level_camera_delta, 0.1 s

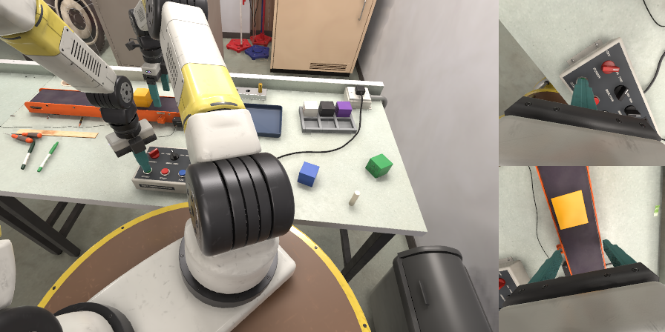R -327 582 830, -7 100 0, 12 0 99, 90. L -311 603 502, 0 100 0, 78 0 63, 0. Camera 677, 0 77 64, 100 0 0

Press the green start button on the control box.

L500504500500500500500
